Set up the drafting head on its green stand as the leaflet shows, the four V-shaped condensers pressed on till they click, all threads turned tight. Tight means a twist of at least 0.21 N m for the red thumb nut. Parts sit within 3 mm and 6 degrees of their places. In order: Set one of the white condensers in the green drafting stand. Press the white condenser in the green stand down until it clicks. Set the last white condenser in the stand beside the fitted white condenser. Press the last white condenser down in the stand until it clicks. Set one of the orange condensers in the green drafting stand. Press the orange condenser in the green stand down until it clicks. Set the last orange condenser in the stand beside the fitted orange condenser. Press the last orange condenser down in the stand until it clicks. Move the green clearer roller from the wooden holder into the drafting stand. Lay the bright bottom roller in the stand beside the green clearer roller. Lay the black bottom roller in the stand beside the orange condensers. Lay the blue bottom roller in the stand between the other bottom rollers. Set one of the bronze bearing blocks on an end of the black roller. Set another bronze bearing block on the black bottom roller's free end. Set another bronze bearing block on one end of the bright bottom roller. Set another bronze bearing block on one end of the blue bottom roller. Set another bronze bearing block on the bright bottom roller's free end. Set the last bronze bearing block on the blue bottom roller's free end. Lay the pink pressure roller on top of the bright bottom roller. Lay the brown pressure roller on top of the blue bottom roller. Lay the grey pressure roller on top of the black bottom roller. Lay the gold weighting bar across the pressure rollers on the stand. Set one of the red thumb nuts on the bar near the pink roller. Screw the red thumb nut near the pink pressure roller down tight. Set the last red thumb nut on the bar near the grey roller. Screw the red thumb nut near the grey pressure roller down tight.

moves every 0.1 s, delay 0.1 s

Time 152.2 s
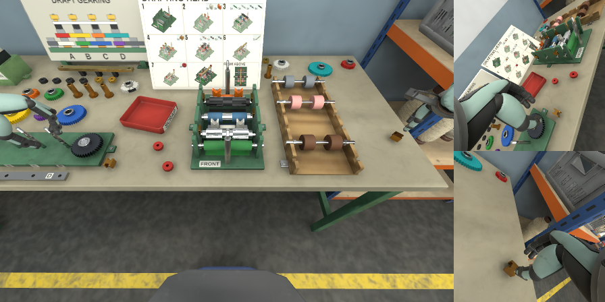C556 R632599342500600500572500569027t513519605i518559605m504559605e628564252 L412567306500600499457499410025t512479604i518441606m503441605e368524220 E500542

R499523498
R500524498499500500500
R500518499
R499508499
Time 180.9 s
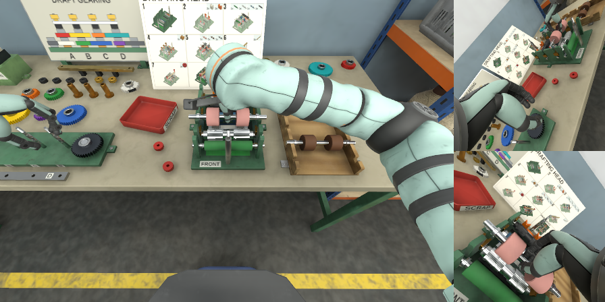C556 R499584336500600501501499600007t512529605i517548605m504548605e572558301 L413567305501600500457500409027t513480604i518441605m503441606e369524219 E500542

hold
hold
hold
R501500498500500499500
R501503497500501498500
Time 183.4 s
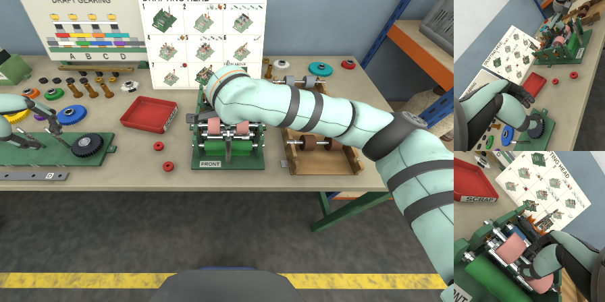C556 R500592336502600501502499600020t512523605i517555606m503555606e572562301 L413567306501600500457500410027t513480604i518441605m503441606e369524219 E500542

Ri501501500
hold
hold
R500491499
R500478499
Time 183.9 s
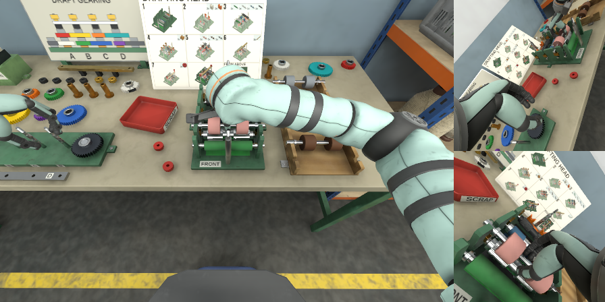C556 R500590336502600500502499600022t513522605i518556606m503557606e572561301 L413567306501600500457500410027t513480604i518441605m503441606e369524219 E500542

R509468499
R524464497
R541470496e535487493
R554484496499500501500e546500485
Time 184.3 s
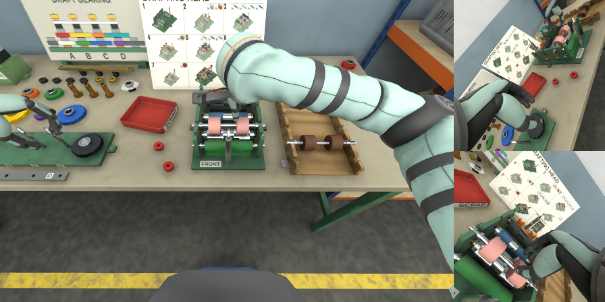C556 R509577335501600501501499600022t513522605i518556606m503557606e581553300 L413567306501600500457500410027t513480604i518441605m503441606e369524219 E500542

R560494496e551507478
R562498496499499500500
R562499495
R561499495
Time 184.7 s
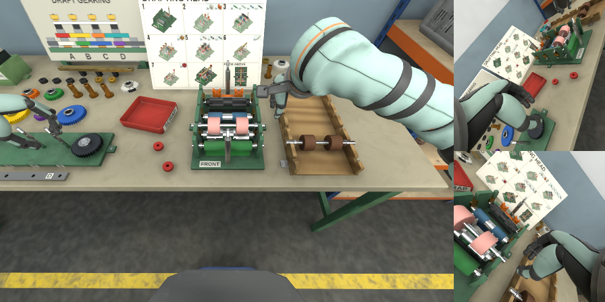C556 R535576334500600500500500600022t513522605i518556606m503557606e603555288 L413567306501600500457500410027t513480604i518441605m503441606e368524219 E500542

R561501495500500500500e542509460
R561504495e538510457
R553514496e530511459
R540529497e520519465
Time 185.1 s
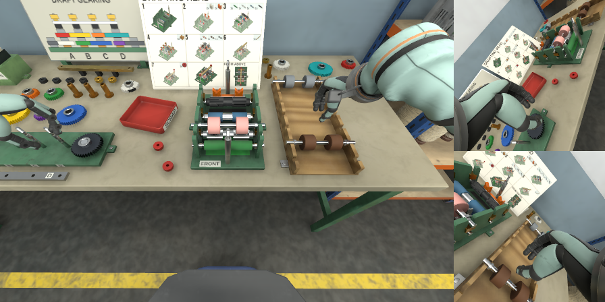C556 R558578332500600500500500600022t513522605i518556606m503557606e617558274 L413567306501600500457500410027t513480604i518441605m503441606e368524219 E500542

R525536498500500500500
R510534499
R502522499
R499509499
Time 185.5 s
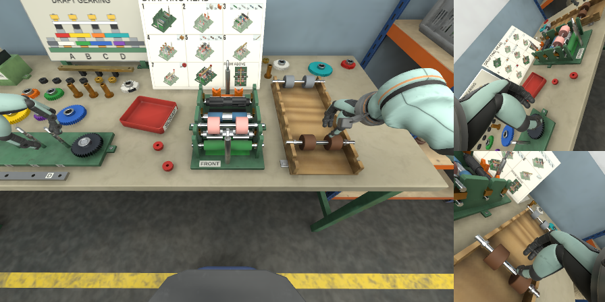C556 R567593332499600500500500600022t513522605i518556606m503557606e623567261 L413567306501600500457500409027t513480604i518441605m503441606e368524219 E500542

hold
hold
hold
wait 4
R500511499t500499500i500501500m500501500
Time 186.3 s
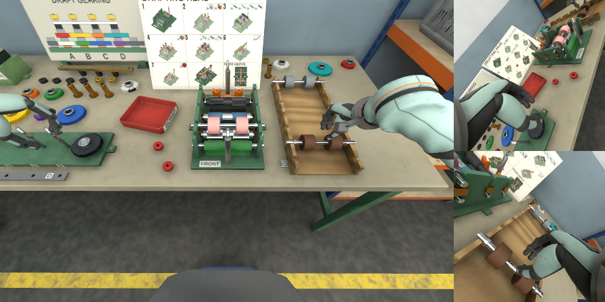C556 R567594332500600500500500600022t513522605i518556606m503557606e623568261 L413567306501600500457500410027t513480604i518441605m503441606e368524219 E500542

R500523498500499499500
R500526498
R500522499
R500513499
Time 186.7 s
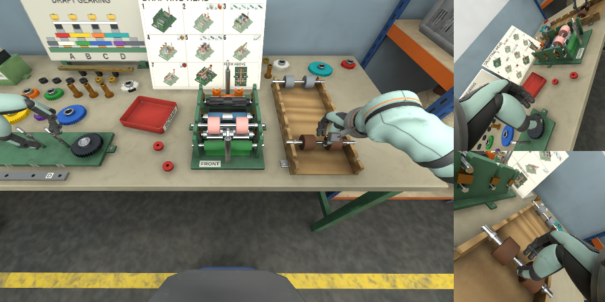C556 R567603332500600500499500600024t513521605i518557606m503558606e622574259 L413567306501600500457500409027t513480604i518441605m503441606e368524219 E500542

R500503499
hold
hold
Rt500507500i500493500m500494500
hold
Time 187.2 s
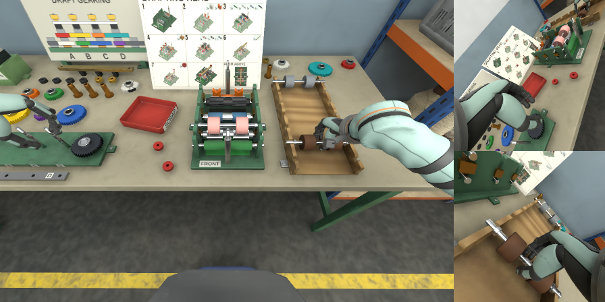C556 R567606332500600500499500600024t513521605i518557606m503557606e622575259 L413567306501600500457500409027t513480604i518441605m503441606e368524220 E500542

Ri500493500m500494500
Rt500506499i500493499m500494499
Rt500506499i500493499m500494499
Rt500503500i500498500m500494500
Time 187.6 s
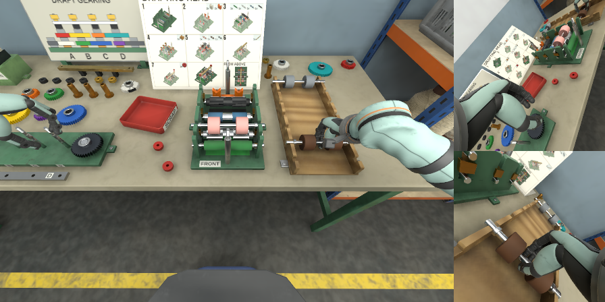C556 R567606332500600500499500600009t513528605i518549606m503550605e622575259 L413567306501600500457500410027t513480604i518441605m503441606e368524219 E500542

Rt500504498i499496498m500499499
Rt501511496i499492497m500498498
Rt502517494i499488495m500496497
Rt502516494
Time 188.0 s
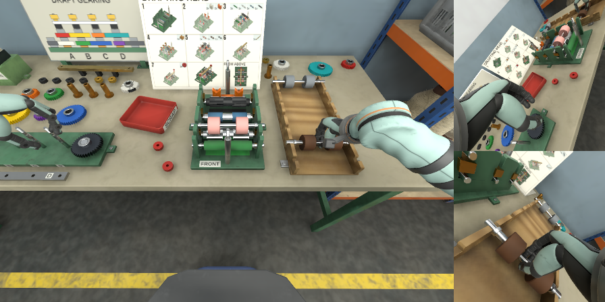C556 R567606331500600500499500600007t513530604i518548606m503549605e622575258 L413567306501600500457500410027t513480604i518441605m503441606e368524219 E500542

R500492499m500495497
R500482499
R500468499m501495498
R500454499
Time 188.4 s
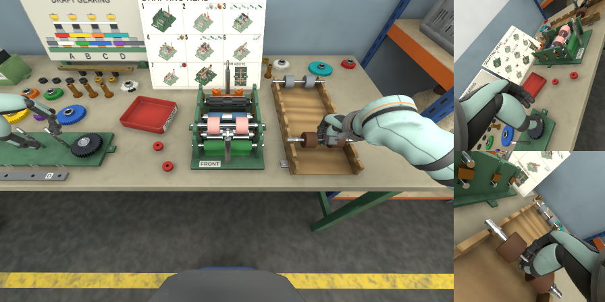C556 R567599331500600500499500600006t513530604i518548606m503549605e622570260 L413567306500600500457500409027t513480604i518441605m503441606e368524219 E500542

R495446500e498473518
R486446503
R472459509
R457478514
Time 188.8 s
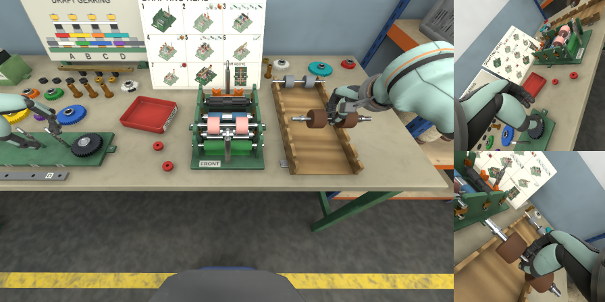C556 R560579334501600500499500600006t513530604i518548605m504549605e619559271 L413567306500600500457500409027t513480604i518441605m503441606e368524220 E500542

R447492516
R444497517e456505542
R444498517
R445498516
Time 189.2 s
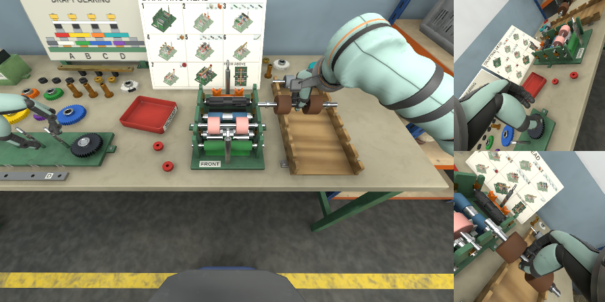C556 R537577341501600499499501600006t513530604i518548606m504549605e601559289 L413567305500600500457500409027t513480604i518441605m503441606e368524219 E500542

R445497516
R444497516
R445499516e446502519
R447501516
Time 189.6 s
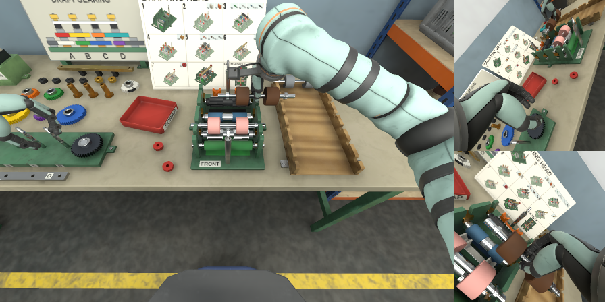C556 R512577349501600499499501600006t513530604i518548605m504549605e578557300 L413567305500600500457500409027t513480604i518441605m503441606e369524219 E500542

R458506512
R477514506
R492515502
R500507500
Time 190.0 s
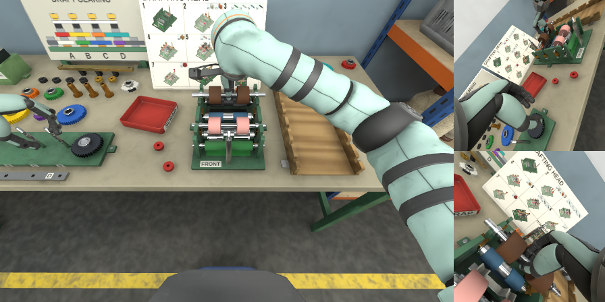C556 R500583353501600499499501600006t513530604i518548606m504549605e566559302 L413567305501600500457500409027t513480604i518441605m503441606e369524219 E500542

R502500499
hold
hold
R500499497500502499500
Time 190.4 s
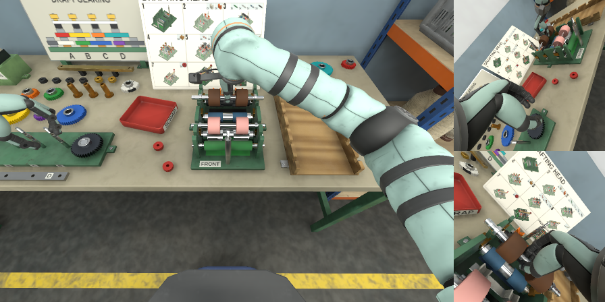C556 R500583353501600500499500600006t513530604i518548606m504549605e566560302 L413567305501600500457500410027t513480604i518441605m503441606e369524219 E500542

R501501497500503498500
R501503498501502498500
R501504498
R501504498
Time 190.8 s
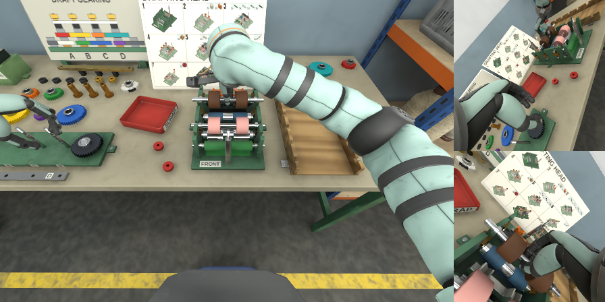C556 R500585353503600500502500600006t513530604i518548606m504549605e565561302 L413567305501600500457500409027t513480604i518441605m503441606e369524219 E500542

R501504498
R501504499
R501504499
R501505498
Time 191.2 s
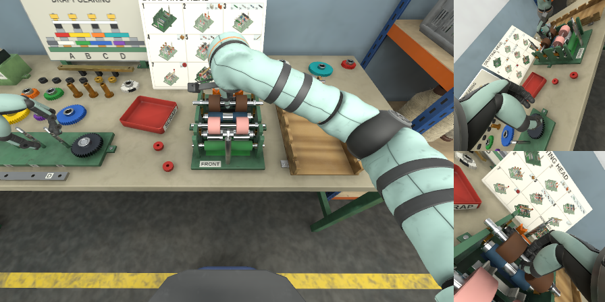C556 R500589353503600500502500600006t513530604i518548606m504549605e566562301 L413567305501600500457500410027t513480604i518441605m503441606e369524219 E500542

R501506498
R501505499
R501504499
R501501498
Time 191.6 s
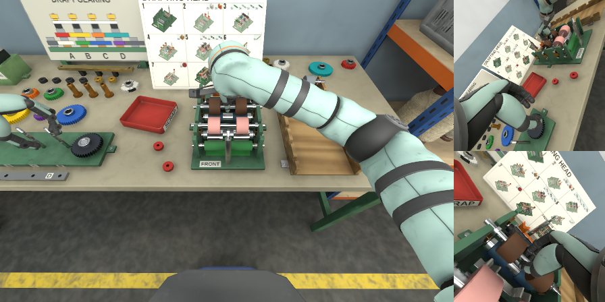C556 R500592353503600500502500600006t513530604i518548605m504549605e566564301 L413567305501600500457500409027t513480604i518441605m503441606e369524219 E500542

hold
R501498499
Rm500494497
R501499499t501511497i499491497m500495498
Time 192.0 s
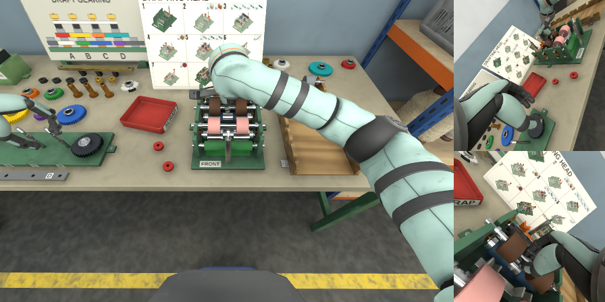C556 R500592353503600500502500600006t513530604i518548605m504549605e566565301 L413567305501600500457500409027t513480604i518441605m503441606e369524219 E500542

Rt500504499i500497499m500498499
Rt500499500i500501500m500501500
Rt500499500i500502500m500502500
Rt500499500i500502500m500502500
Rt500498500i500502500m500503500
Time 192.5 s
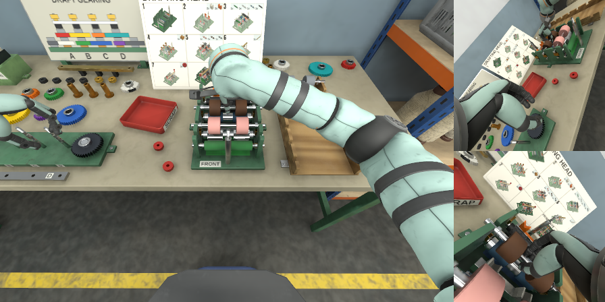C556 R500592353503600500502500600009t513528604i518550606m504551605e566565301 L413567306501600500457500409027t513480604i518441605m503441606e369524219 E500542

Rt500495500i500507500m500506500
Rt500495500
Rt500496500
hold
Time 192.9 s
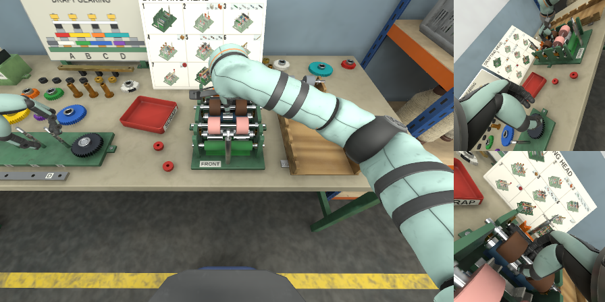C556 R500592353503600500502500600020t512524604i518556606m504556605e566565301 L413567306501600500457500410027t513480604i518441605m503441606e369524219 E500542

R501496499t500498500
R501486499
R501474498
R502460498
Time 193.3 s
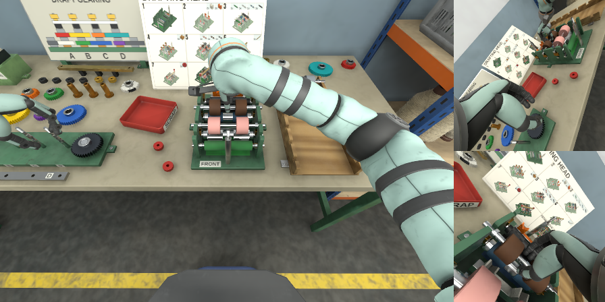C556 R500587353503600500502500600022t512522604i518557606m504557605e565562302 L413567305501600500457500410027t513480604i518441605m503441606e369524219 E500542

R506450499
R521455500
R538466500499500501500
R551479500
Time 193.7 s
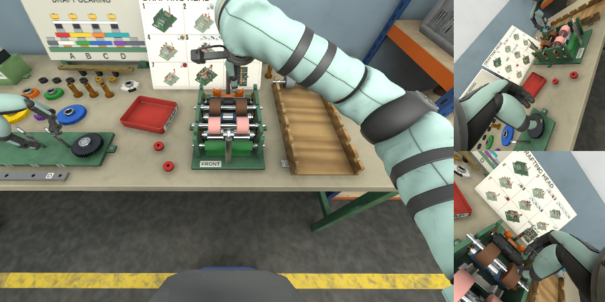C556 R509569353502600500502500600022t512522604i518557606m504557605e572552302 L413567306501600500457500410027t513480604i518441605m503441606e369524219 E500542

R557491500
R557497499500500500500e541509485
R556498499e539511483
R556499500500500500500
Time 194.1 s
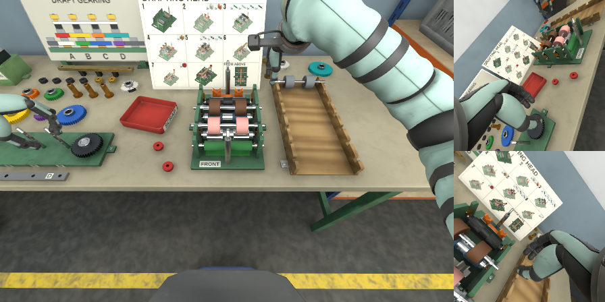C556 R533567353502600500502500600022t512522604i518557606m504557605e591554296 L413567305501600500457500410027t513480604i518441605m503441606e368524219 E500542

R557499500
R557499500
R557499500499500500500
R557499500499499501500e526507477
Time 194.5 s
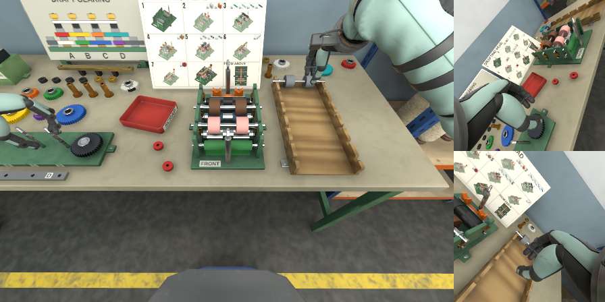C556 R558567354501600500501500600022t512522604i518557606m504557605e606556285 L413567305501600500457500410027t513480604i518441605m503441606e368524219 E500542

R557499500e523507477
R556499500e520504478
R552498500e516502481
R542499499
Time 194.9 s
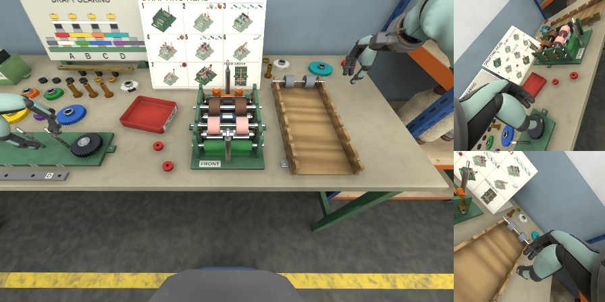C556 R582567354500600499500501600022t512522604i518557606m504557605e616558275 L413567306501600500457500410027t513480604i518441605m503441606e368524219 E500542

R529499499
R515499500500500500500
hold
hold
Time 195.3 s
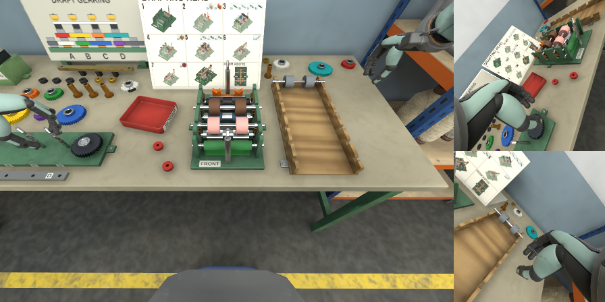C556 R590567355500600499500501600022t512522604i518557606m504557605e618558272 L413567306501600500457500409027t513480604i518441605m503441606e368524219 E500542

R499498498
hold
B507503500
B518509500
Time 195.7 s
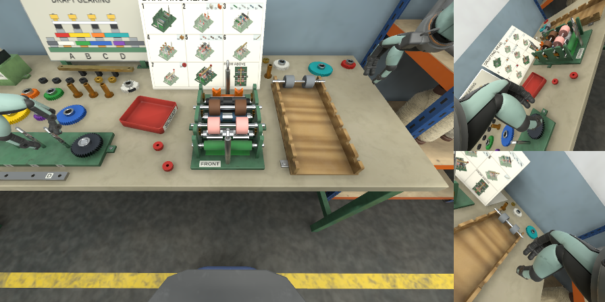C556 R590567355500600500501500600022t512522604i518557606m504557605e618558274 L413566306500600500457500410027t513480604i518441605m503441606e368525221 E500542

B530516500
B540521500
B548525500
B552527500
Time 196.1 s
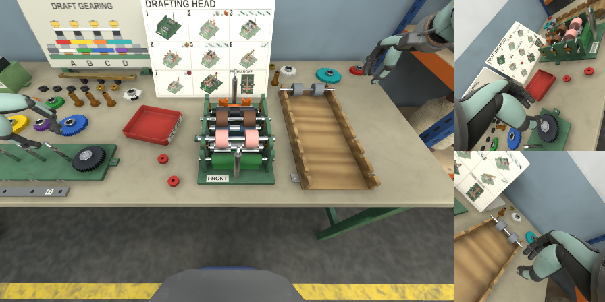C556 R590567355500600499500501600022t512522604i518557606m504557605e618558273 L412567306501600500458500409027t513480604i518441605m503441606e368524220 E500542

B553527500
B551525500
B545523500
B536519500
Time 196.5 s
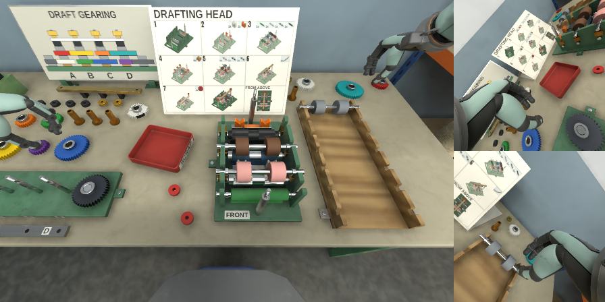C556 R590567354500600499501501600022t512522604i518557606m504557605e618557271 L413567305501600500457500409027t513480604i518441605m503441606e369524218 E500542

B525513500
B513507500
hold
hold
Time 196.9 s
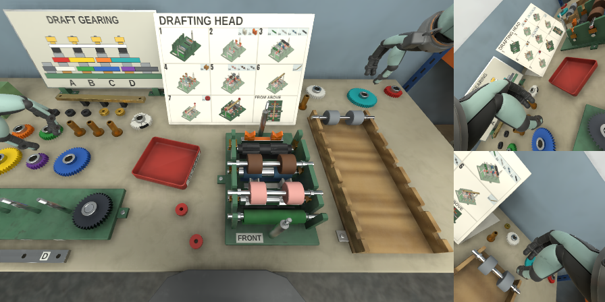C556 R590567353500600499500501600022t512522604i518557606m504557605e619557271 L413567305501600500457500410027t513480604i518441605m503441606e369524217 E500542

hold
hold
R499501503500500500500
R499499501
